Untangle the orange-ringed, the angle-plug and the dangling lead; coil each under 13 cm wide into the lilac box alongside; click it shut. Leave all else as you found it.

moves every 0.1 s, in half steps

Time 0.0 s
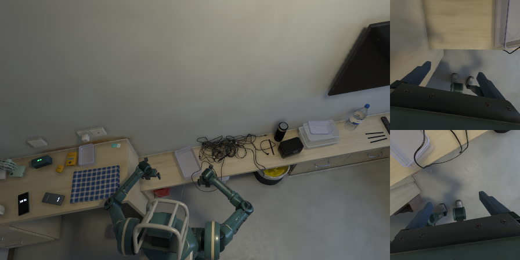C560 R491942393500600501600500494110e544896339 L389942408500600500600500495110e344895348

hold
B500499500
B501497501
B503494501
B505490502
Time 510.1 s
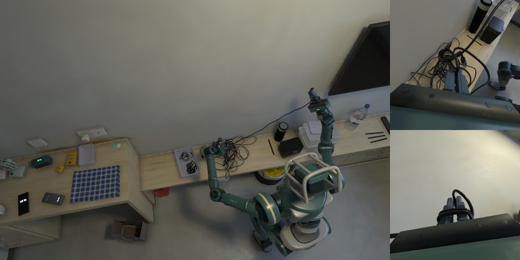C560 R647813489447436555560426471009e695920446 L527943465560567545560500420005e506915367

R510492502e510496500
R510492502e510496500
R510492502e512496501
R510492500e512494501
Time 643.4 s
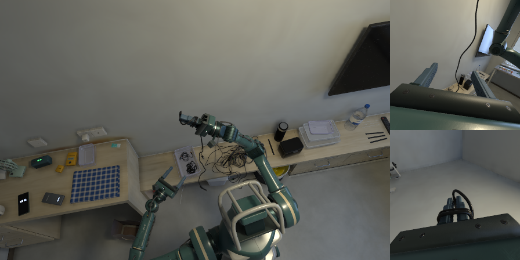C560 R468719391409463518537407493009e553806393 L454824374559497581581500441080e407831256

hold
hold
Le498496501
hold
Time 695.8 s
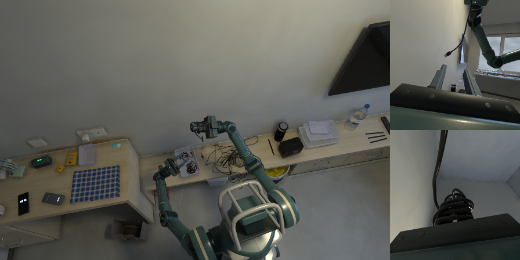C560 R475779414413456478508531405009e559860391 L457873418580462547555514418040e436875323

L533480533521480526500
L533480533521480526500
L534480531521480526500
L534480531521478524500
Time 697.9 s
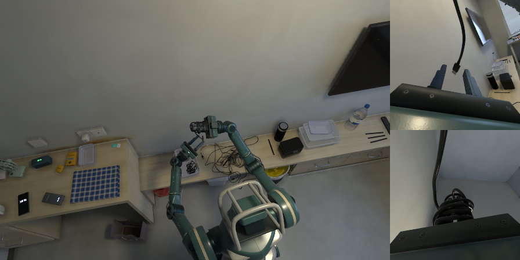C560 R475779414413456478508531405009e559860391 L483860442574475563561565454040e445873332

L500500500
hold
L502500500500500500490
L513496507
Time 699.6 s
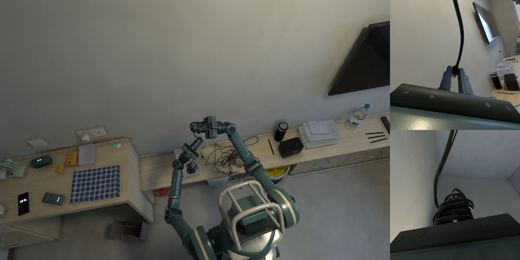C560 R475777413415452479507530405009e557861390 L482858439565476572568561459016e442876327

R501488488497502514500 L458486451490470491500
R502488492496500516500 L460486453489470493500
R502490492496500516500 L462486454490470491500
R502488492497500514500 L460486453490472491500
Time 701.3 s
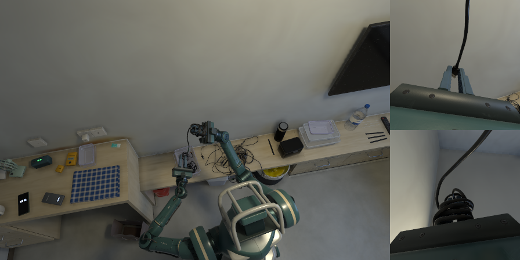C560 R477771408433427484497523403009e544868378 L456850409503491600591542501016e412863292

R504492501
R504490501
R504488501
R504488501
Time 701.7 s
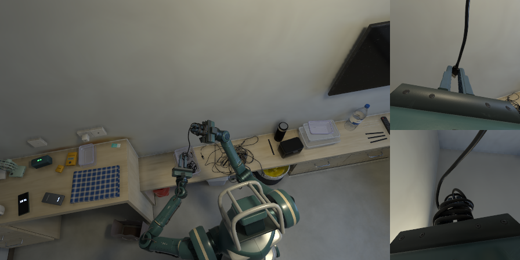C560 R477769408433427484497523403009e545867379 L456850409503491600591542501016e413863292

R504488501
R504488501
R504488501
R504490501
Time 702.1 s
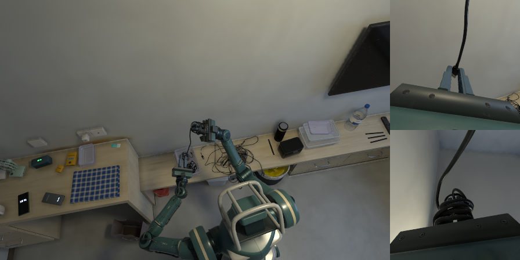C560 R478766408433427484497523403009e545865381 L456850409503491600591542501016e413863292

R504490501
R506488501
R506488501
R504488501
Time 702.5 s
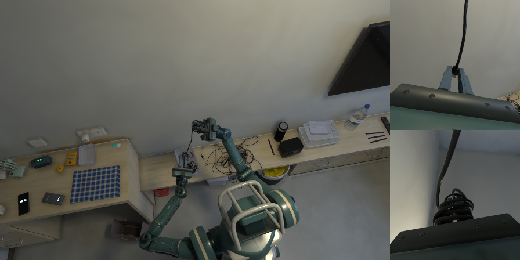C560 R479764408433427484498523403009e545864382 L456850409503491600591542501016e413863292

R504488501
R504488501
R504488501
R504488501
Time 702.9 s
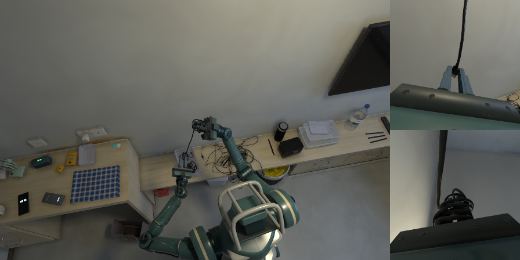C560 R480762409433427484498523403009e546863383 L456850409503491600591542501016e413863292

R500500500 L500500500
hold
hold
hold
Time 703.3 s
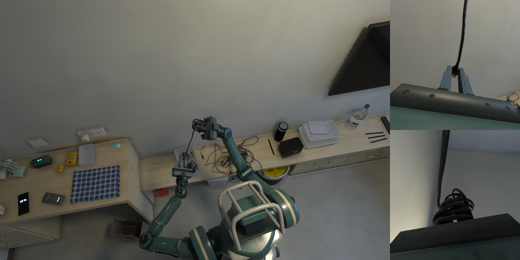C560 R480762409433427485498523403009e546863383 L456850409503491600591542501016e412863293

hold
hold
R477518579491528494500 L497500485500490510500
R456542658482554488500 L497496470499478520500
R452576692479566476500 L498492467498474534500
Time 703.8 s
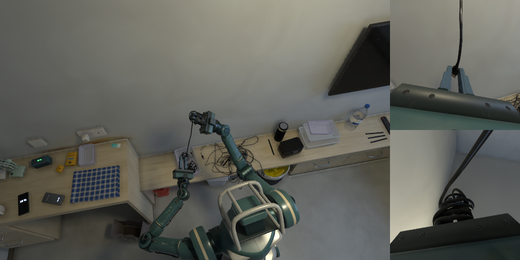C560 R474768429428431506476516404009e546861384 L455849406494492599586550509016e412863292

R457602679479564466500 L497484468497474545500
R465628660482560456500 L497474468495476554500
R471650639483552451500 L497470470492478558500
R477666612485544445500 L495468476488480559500
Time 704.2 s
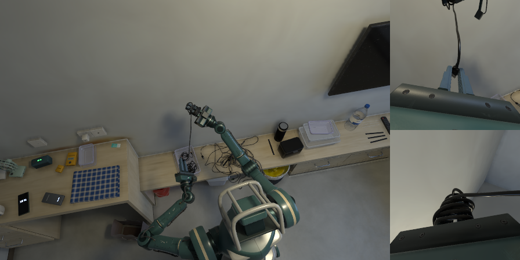C560 R467795459421458544445518418009e553860389 L455844399481491598558580518016e411860294

R484674585486536439500e508518494 L496464481488482559500e489464520
R491682553487526433500e505528487 L497460485488488559500e487458520
R501678531487516433500e507530487 L498460489486490556500e488458514
R503624513490510454500e506520493 L499472494491494539500
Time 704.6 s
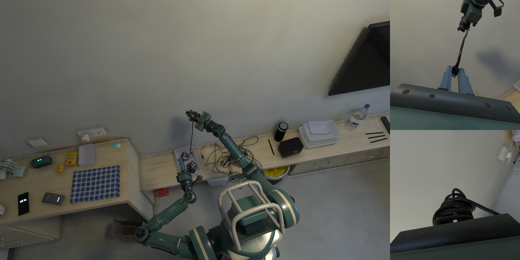C560 R466831469419499559444536425009e554865387 L454836397475492596520597514016e409852298

R503552505497504479500e503506497
hold
L500500498500502500500
hold
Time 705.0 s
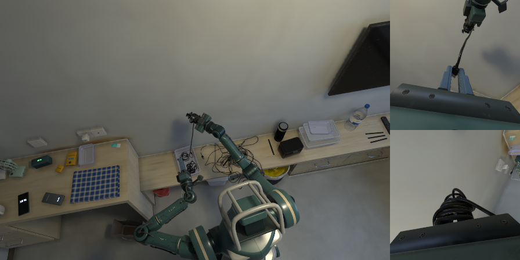C560 R466834469420504560445538425009e555866386 L454835397475492596516598512016e409851299

hold
R504570483494496472500 L500482500496500524500
R509640461489490444500e528530494 L500466502491500547500
R517672436485482433500e540536495 L500458508486504558500
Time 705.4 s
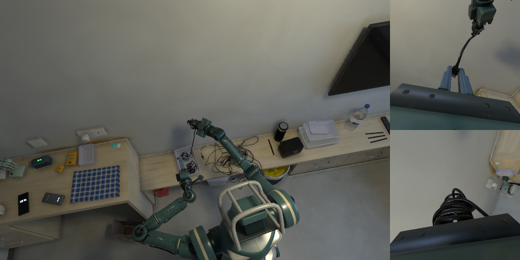C560 R467852464422526556459546421009e557869385 L454831397476491597494600508016e408847299

R523658415483474432500e542530496 L501458515486506558500
R527638389482464438500e540526495 L501460521490508559500
R530620369479454441500e538522495 L500464525492512558500
R531594355477446451500e532518495 L502472527494516552500
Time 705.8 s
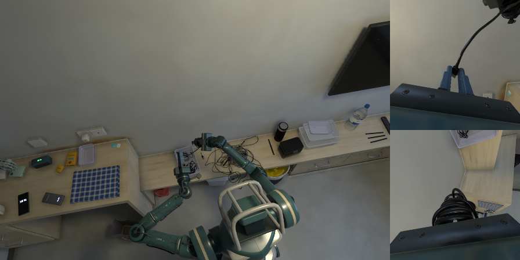C560 R473880441430564531500543410009e566875384 L454823402486491599454589502016e406838299

R531570345475440459500e526514496 L499478529496518544500
R533542337473436469500e519512496 L498484533498520534500
R531520345472438479500 L498488533498520524500
R519506397480458489500 L499494520499512512500
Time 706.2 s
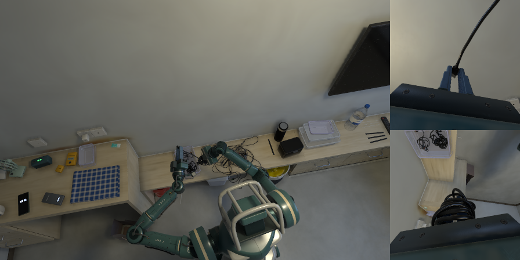C560 R479887411440579491544523413009e570879383 L454820408502491600436576508016e405832297

R506500456491480496500
hold
hold
R509484436485472503500 L498502516500510492500
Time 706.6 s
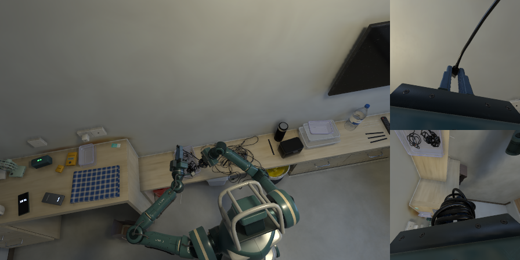C560 R480887408441580485549520415009e570879382 L454820409503491600436576509016e404832297

R520464375472448504500 L497506530500520482500
R523440353464438512500e498498500 L493514535497526468500
R520424365460440519500e506484516 L492518531495526460500
R516404384458444527500e500482516 L492524531491524451500
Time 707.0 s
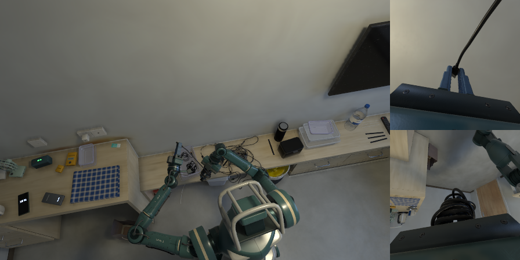C560 R484874379450565443579507439009e570878383 L453824416519491598458589516016e405835297

R513388396456448537500e488488507 L493530529488522446500
R504374417456458545500e473498493 L492532525487518443500
R499366436455468551500 L493538519485514441500
R493362459454478555500 L494542515482510440500
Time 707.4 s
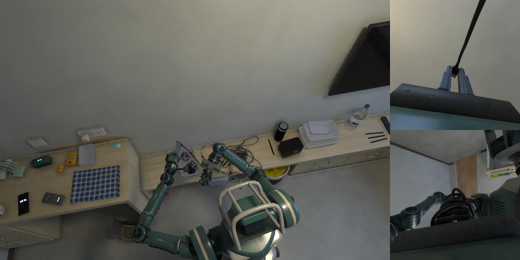C560 R484848364454527415589519458009e564877382 L453831420530491595499600510016e407844299

R491370479456486555500 L495540511483508444500
R494414490472494539500 L494526509488502464500
R498462493 L492514506496498485500
hold
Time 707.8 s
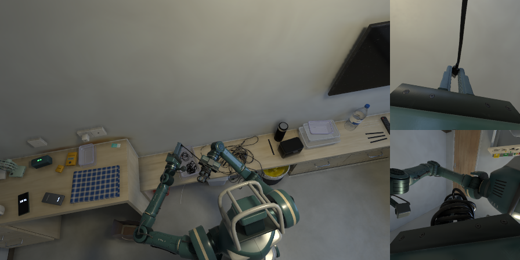C560 R483835363456503410586528458009e558878378 L453835420532490594521598503016e408850299

hold
R490444508485506527500 L493524504489496477500
R479394526469514550500 L494540501483496453500
R471378544461524559500 L495548495479494441500
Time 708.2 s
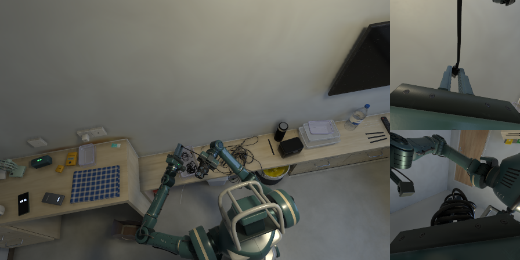C560 R480822368453479414577537448009e553878376 L454838420531489595542591497016e410854299

R469388558462532557500e458498471 L496550491479492441500
R468402574465542553500e472498479 L497550487479488441500
R467414587468554546500e486500488 L496550481481484442500
R467432595472564539500e498504493 L495546476483482444500
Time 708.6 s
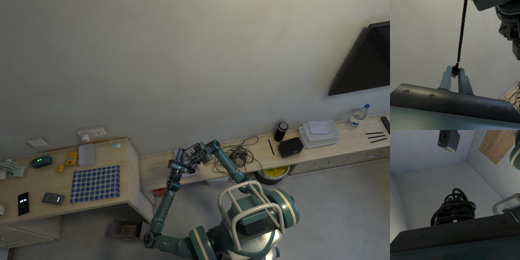C560 R472806384446440441546537419009e547878371 L456844416521488597576565491016e417869295

R470446600475570529500e500508492 L496544472486480449500
R469470602478572515500e508512494 L499532469491478461500
R469496595474564506500e500516482 L506510468496480472500
R481502561481540502500e498512483 L503504480499486485500
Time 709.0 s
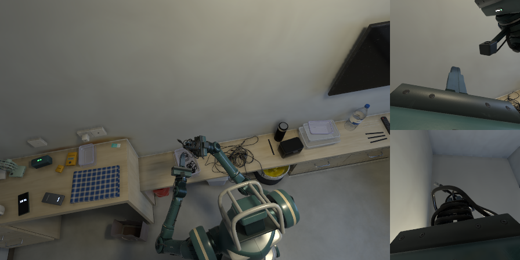C560 R466801403434427480501525403009e547880368 L455850410504491600590543500000e429885291

hold
hold
hold
L500500500
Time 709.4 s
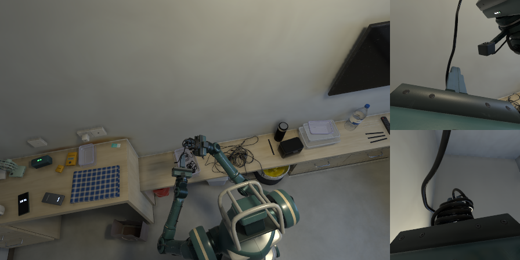C560 R466801404434427483499524403009e546881367 L455850410503491600591542501000e432887290

hold
hold
hold
hold
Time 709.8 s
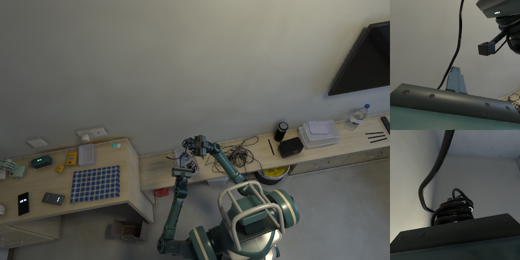C560 R466801404434427483499524403009e546881367 L455850410503491600591542501000e431887290

hold
hold
hold
hold
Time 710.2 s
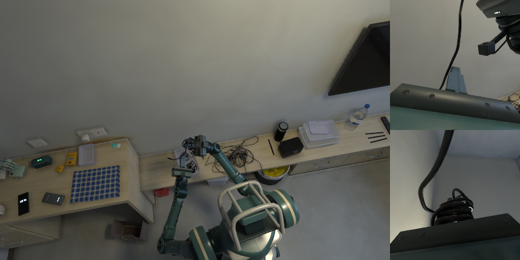C560 R466801404434427483499524403009e546881367 L455850410503491600591542501000e431887290

hold
hold
hold
hold
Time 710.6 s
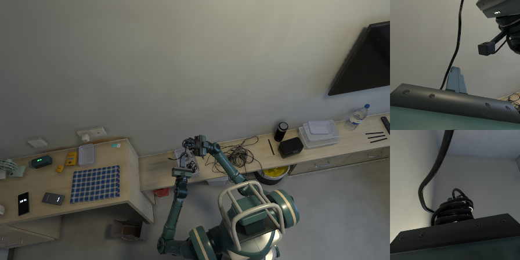C560 R466801404434427483499524403009e546881367 L455850410503491600591542501000e431887290

hold
hold
hold
hold
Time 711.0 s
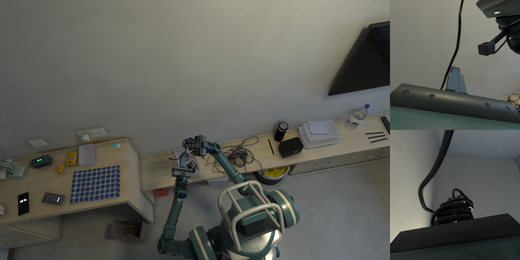C560 R466801404434427483499524403009e546881367 L455850410503491600591542501000e431887290

R502498507504500484500 L489502485499516498530
R504498515509500469500 L478502470498530493500
R507498520511500462500 L470500462498538491500
R507500520509500463500 L474498463498538491500
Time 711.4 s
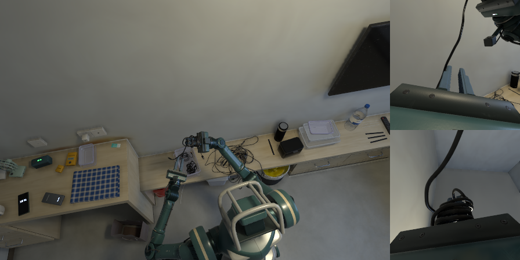C560 R467800407420443479505529404009e555877377 L451850404523492597591538482022e418875282

R509498521509500463500 L473496467498538493500
R509498521511500464500 L472492471498536493500
R509500521511500464500 L472486479496534493500e458378494
R507500520508500467500 L477482486492532492500
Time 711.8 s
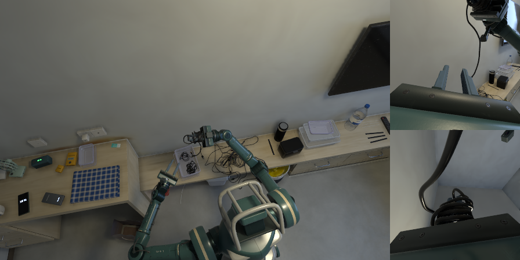C560 R469800411409467476513533406009e567867390 L446848398546492588585533459030e405847276

R507498514506500477500 L485478492488532491500
R502500507 L488470499486534490500
L488466505483534492500
L488464507483534492500
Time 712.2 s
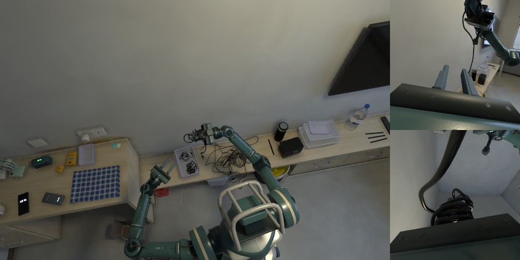C560 R469800413406474476515534407009e570861394 L442842398565497576574523437030e403835281

L490462506483534492500
L490460506483534492500
L488460507486534490500
L488462507486534490500
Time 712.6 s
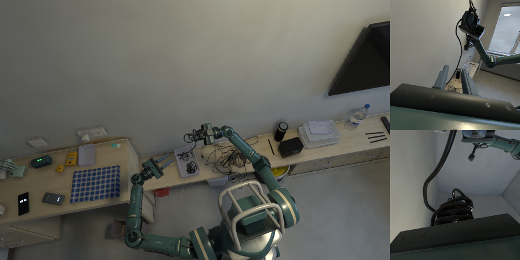C560 R469800413407474476515534407009e570861394 L440834400582500558558510419030e404830292

L488462505486534490500
L489460503485534492500
L491470502489524493500
L496486501495510497500
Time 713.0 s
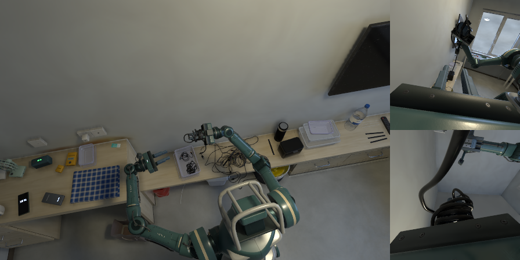C560 R469800413407474476515534407009e570861394 L438827401591500541541500409030e407827305

hold
hold
hold
hold
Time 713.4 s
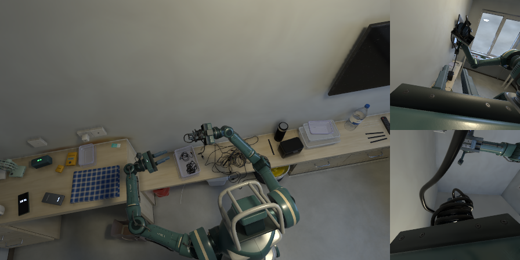C560 R469800413407474475515534407009e570861394 L438827400591500541541500409030e407827305

hold
hold
hold
hold
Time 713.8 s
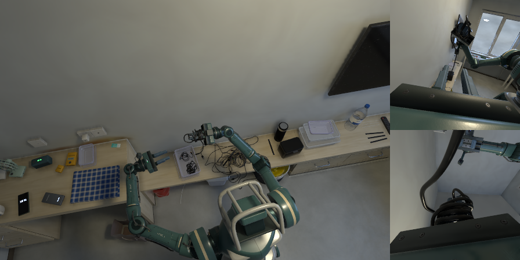C560 R469800413407474475515534407009e570861394 L438827400591500541541500409030e407827305

hold
hold
hold
hold
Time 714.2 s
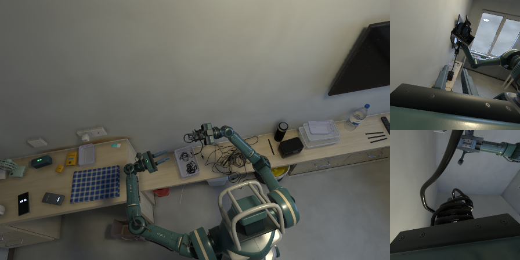C560 R469800413407474475515534407009e570861394 L438827400591500541541500409030e407827305

hold
hold
R522514501 L520524501
R543526502 L538550503500496498500
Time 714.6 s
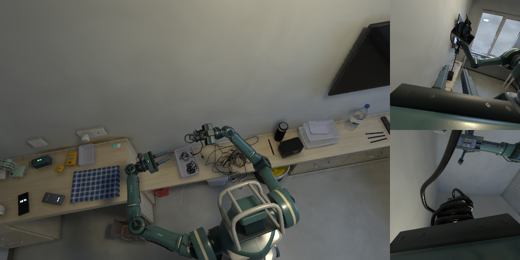C560 R472802413406474476515534407009e571862394 L440830401591500541541500409030e407828305

R554534505 L549564503
R552532504 L547560503500494498500e497520487
R551534502 L547560503
R553534502 L549562503500496498500
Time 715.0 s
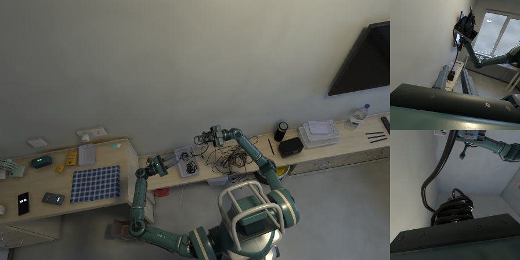C560 R483809414406474476515534407009e580869391 L450843401590498544544500410030e406833303

R552532504 L549562503502496499500
R552532504 L549562503502494499500
R553532502 L547560503500494498500
R549532502 L545558503500496498500
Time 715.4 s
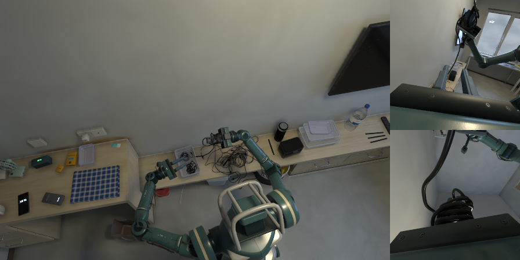C560 R494816414406474476515534407009e589875388 L460856402588497547547500412030e407839303

R531520501 L528536503
L510514500500498500500
R500500500 L500500500
hold
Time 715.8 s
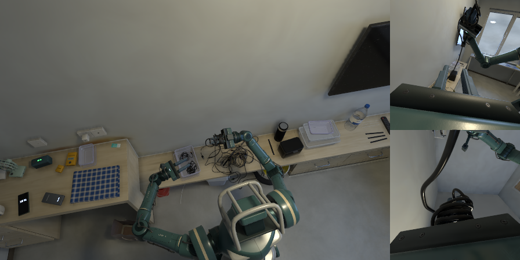C560 R496817414407474475515534407009e592876386 L463859402587496548548500413030e408842303

hold
hold
B503500501
B513500506
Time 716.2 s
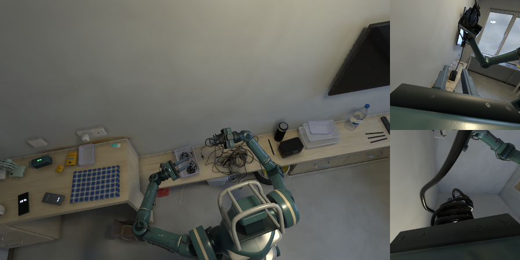C560 R496817415407474475515534407009e592876386 L462859402587496548548500413030e407842304

B529501513
B544501520
B554501524
B558501526
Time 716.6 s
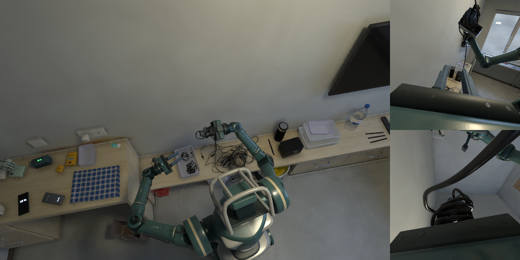C560 R481818429408474470521534408009e580876403 L448859415584496554554500416030e400842311

B557502526
B552502524
B539501518
B524500511
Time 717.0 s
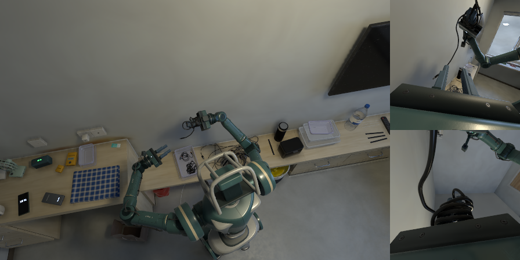C560 R463818444410474464527534410009e563876425 L431859427581496559559500419030e390842321

hold
hold
hold
hold
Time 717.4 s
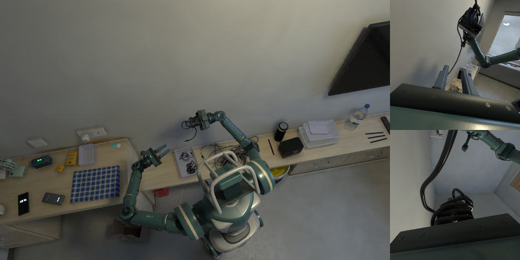C560 R463817443410474464527534410009e561876427 L431859427581496559559500419030e389842322

hold
hold
hold
R510512494 L518494492500496502520
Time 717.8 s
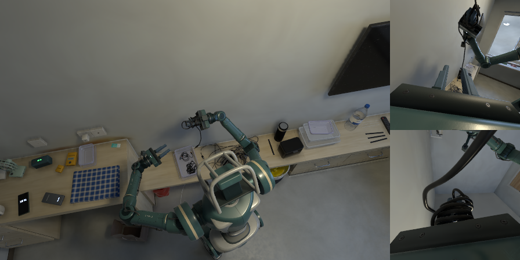C560 R463818444410474464527534410009e561876427 L431859427580496559559500419031e389842322

R519526490 L537488484498494501500
R524530487 L544484480497492503500
R524530487 L544484480497492503500
R522530487 L544486480500492502500
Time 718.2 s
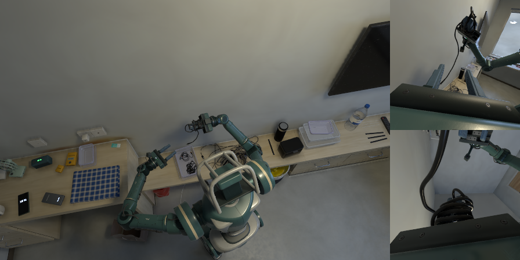C560 R468824441410474464526534410009e566881424 L440856423577499564564500423050e388840316

R522530487 L542486481500494502500
R514518491 L528492488
R505506497 L509496496
hold
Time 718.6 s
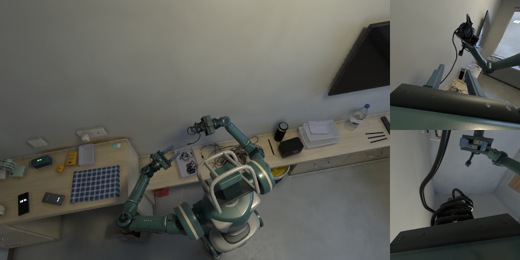C560 R470827440410474464526534410009e569883421 L445854421576500565565500424050e387840313

L498500500500500500500
L500500498
R500502500 L500504498
R500510500e500512500 L500512500e500510500
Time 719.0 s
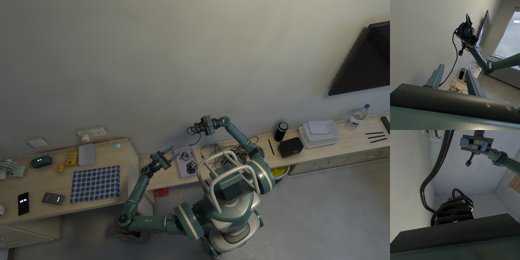C560 R470828440410474464527534410009e569883421 L445855421576500566566500424050e387840313

R500522500e500522500 L500522502e500520502
R500532500e500534502 L500532500e500532500
R500538500e500540502 L500538500e500540500
R500548500e500546500 L500548500e500546500
